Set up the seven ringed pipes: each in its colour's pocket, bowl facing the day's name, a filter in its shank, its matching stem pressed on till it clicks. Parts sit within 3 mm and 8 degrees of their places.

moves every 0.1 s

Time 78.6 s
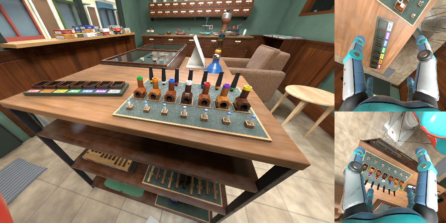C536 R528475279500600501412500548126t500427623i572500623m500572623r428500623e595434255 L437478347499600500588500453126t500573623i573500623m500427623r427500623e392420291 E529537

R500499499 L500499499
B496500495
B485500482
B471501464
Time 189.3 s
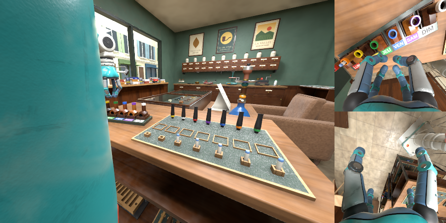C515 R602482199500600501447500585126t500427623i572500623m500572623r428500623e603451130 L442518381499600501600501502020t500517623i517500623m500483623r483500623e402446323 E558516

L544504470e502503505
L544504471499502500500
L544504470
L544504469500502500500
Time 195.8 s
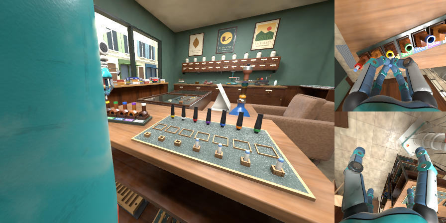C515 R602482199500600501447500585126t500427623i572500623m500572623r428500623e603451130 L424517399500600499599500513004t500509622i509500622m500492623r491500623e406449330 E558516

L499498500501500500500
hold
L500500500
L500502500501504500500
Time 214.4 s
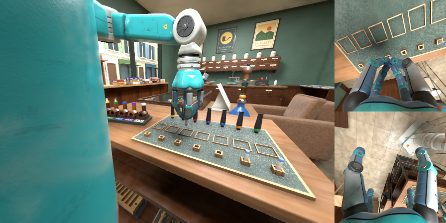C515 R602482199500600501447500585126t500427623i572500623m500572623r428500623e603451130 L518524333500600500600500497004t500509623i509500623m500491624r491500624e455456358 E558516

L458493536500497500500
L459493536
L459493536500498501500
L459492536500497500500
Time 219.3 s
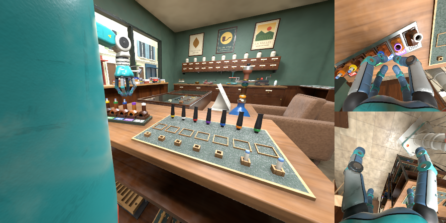C515 R602482199500600501447500585126t500427623i572500623m500572623r428500623e603451130 L457516387500600500600500506020t500517624i516500624m500484623r484500623e410447333 E558516

L540496465499502500500e502503504
L542501464500502500500
L542503465500502500500
L542505464
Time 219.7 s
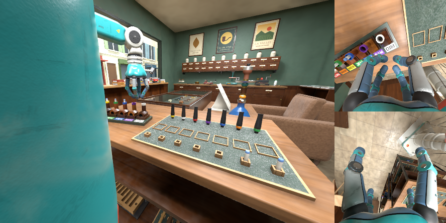C515 R602482199500600501447500585126t500427623i572500623m500572623r428500623e603451130 L476517371500600500600500502020t500517624i516500624m500484623r484500623e412448336 E558516

L542505464499502500500
L542504464
L542504464500502500500
L542504464
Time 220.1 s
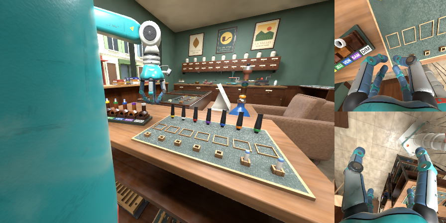C515 R602482199500600501447500585126t500427623i572500623m500572623r428500623e603451130 L494519356499600500600501500020t500517624i516500624m500484623r484500623e422450345 E558516

L542504464500502499500
L542504464
L542504465500502500500e548507521
L542504464
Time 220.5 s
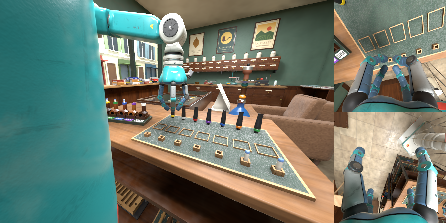C515 R602482199500600501447500585126t500427623i572500623m500572623r428500623e603451130 L513521340500600500600500497020t500517624i516500624m500484623r484500623e440453355 E558516

L542503464500502500500
L542504464
L542504464500502500500
L542504464e560506499
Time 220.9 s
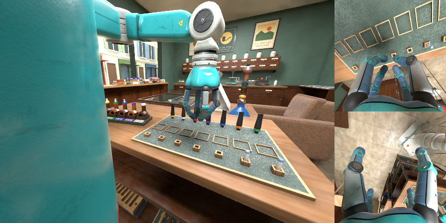C515 R602482199500600501447500585126t500427623i572500623m500572623r428500623e603451130 L531524325499600500600501494020t500517624i516500624m500484623r484500623e466457359 E558516

L542504464500502499500
L542505464500502499500
L539507466
L531509473500501500500
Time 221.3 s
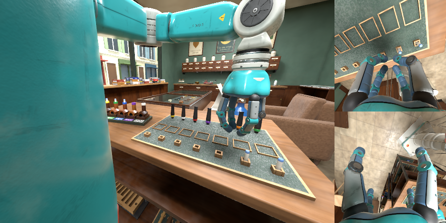C515 R602482199500600501447500585126t500427623i572500623m500572623r428500623e603451130 L549527310500600500600500492020t500517624i516500624m500484623r484500623e490460355 E558516

L520509482
L509506491
L502501498499501499500
L500499500
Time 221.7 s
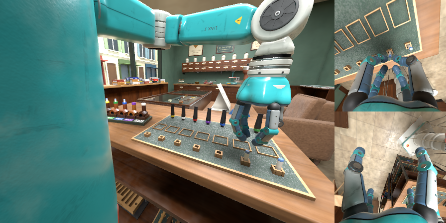C515 R602482199500600501447500585126t500427623i572500623m500572623r428500623e603451130 L553529307500600500600500491020t500517624i516500624m500484623r484500623e498463352 E558516

hold
L499500499
L499505500
L499511500
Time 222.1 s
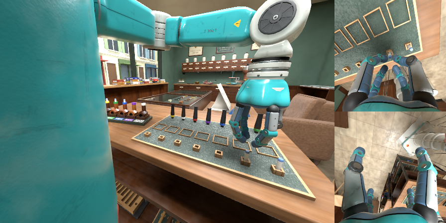C515 R602482199500600501447500585126t500427623i572500623m500572623r428500623e603451130 L553531307500600500600500491020t500517624i516500624m500484623r484500623e498464352 E558516

L499516500
L499517500
L499514500
L500510500
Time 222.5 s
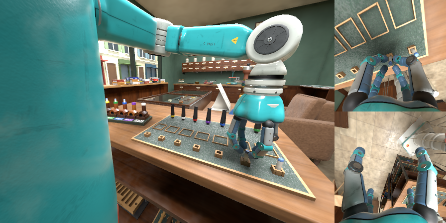C515 R602482199500600501447500585126t500427623i572500623m500572623r428500623e603451130 L553538307500600500600500491020t500517624i516500624m500484623r484500623e498468352 E558516

L500504500
hold
hold
Lt500494500i494500500m500505500r505500500
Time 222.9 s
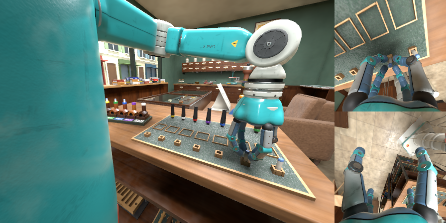C515 R602482199500600501447500585126t500427623i572500623m500572623r428500623e603451130 L553539307500600500600500491020t500517624i516500624m500484623r484500623e498469352 E558516

hold
Lt500494500i494500500m500505500r505500500
Lt500494500i493500500m500506500r505500500
Lt500494500i494500500m500505500r505500500
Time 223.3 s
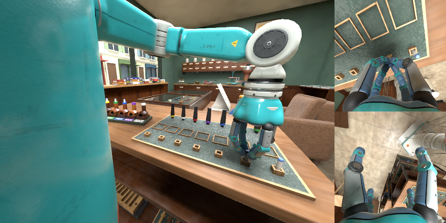C515 R602482199500600501447500585126t500427623i572500623m500572623r428500623e603451130 L553539307500600500600500491007t500509624i509500624m500489624r489500624e498468352 E558516

Lt500494499i493500499m500506500r505500500
Lt500497498i495500497m500504498r504500498
Lt500494496i490500494m500510494r509500495
L499494500t500493495i490500493m500510493r510500493e500493499
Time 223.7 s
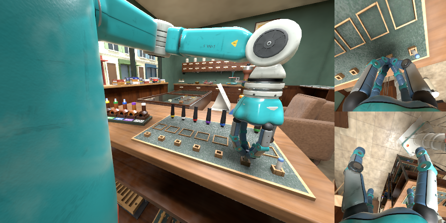C515 R602482199500600501447500585126t500427623i572500623m500572623r428500623e603451130 L553539307500600500600500491004t500508624i508500624m500490624r490500624e498468352 E558516

Re499498499 L499484499i490500494r509500494
L493475504t500494497m500509495r509500495
L483471515500499500500r508500496
L471475525500498500500
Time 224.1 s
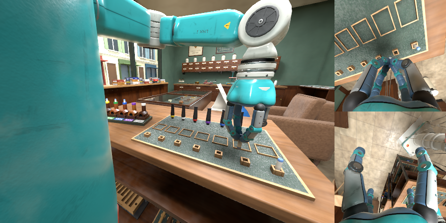C515 R602482199500600501447500585126t500427623i572500623m500572623r428500623e602450130 L548529312500600500600500492004t500508623i508500624m500490623r490500623e493462354 E558516

L464482532500497500500
L459488536500497500500
L458491537500497500500
L458492537500497501500
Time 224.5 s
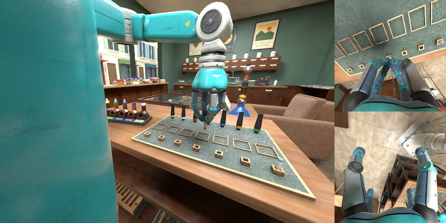C515 R602482199500600501447500585126t500427623i572500623m500572623r428500623e602450130 L531524327501600500600499496004t500508623i508500624m500490623r490500623e470458359 E558516

L458493537500497501500
L459493537501497500500
L459493537501497500500
L458493537500497500500
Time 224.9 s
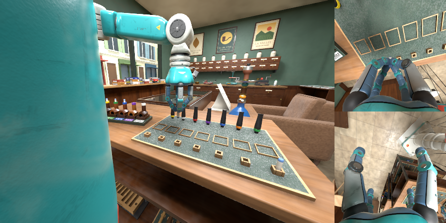C515 R602482199500600501447500585126t500427623i572500623m500572623r428500623e602450130 L513522343500600500600500501004t500508623i508500624m500490623r490500623e446455356 E558516

L459492537500497500500
L459492538500497500500
L459493537500497500500
L458493537500497501500
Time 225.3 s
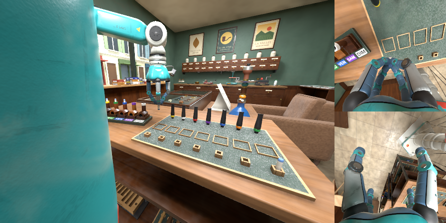C515 R602482199500600501447500585126t500427623i572500623m500572623r428500623e602450130 L495519359500600500600500505004t500508623i508500624m500490623r490500623e427451348 E558516

L458493537500497501500
L459493538500497500500
L459493538501498500500e481499485
L459493537501498500500
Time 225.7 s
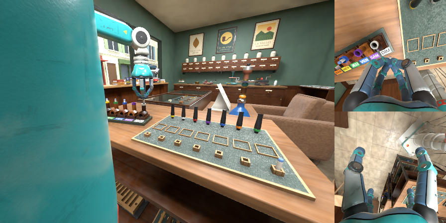C515 R602482199500600501447500585126t500427623i572500623m500572623r428500623e602450130 L477516376500600500600500509004t500508623i508500624m500490623r490500623e417448340 E558516

L459494537500497500500
L464499532500497500500
L473503525
L483504515501499500500
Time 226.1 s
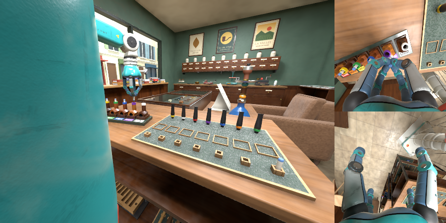C515 R602482199500600501447500585126t500427623i572500623m500572623r428500623e602450130 L464517388500600500599500512004t500508623i508500624m500490623r490500623e414448337 E558516

L493501506
hold
hold
hold
L501500500500504500500
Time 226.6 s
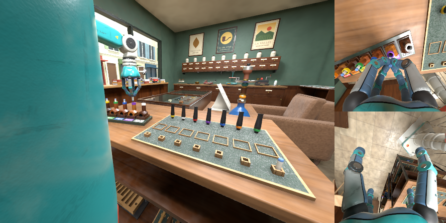C515 R602482199500600501447500585126t500427623i572500623m500572623r428500623e602450130 L463517389500600500599500513004t500508623i508500624m500490623r490500623e413448337 E558516

L502502501501507500500
L501502501t500494496i491500495m499509495
L500502500m499509495
L500504500m499509496
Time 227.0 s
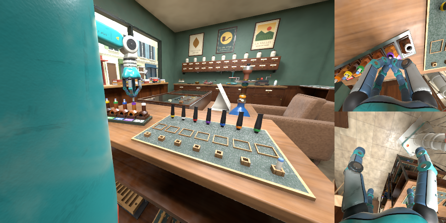C515 R602482199500600501447500585126t500427623i572500623m500572623r428500623e602450130 L463518389500600501600500507004t500508623i508500623m500490623r490500623e414448338 E558516

L500506500
L500506500m499509496
L500506499m499509495
L500505499m499509495
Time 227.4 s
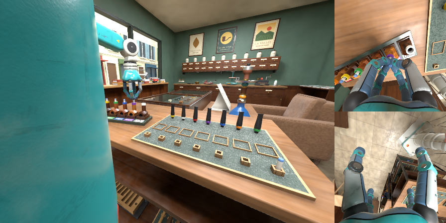C515 R602482199500600501447500585126t500427623i572500623m500572623r428500623e602450130 L463521389500600501600500507004t500508623i508500623m500490623r490500623e414448338 E558516

L499504500m499509495r509500495
L499502500m499509495
Lm499509496
Lm499509495r508500496
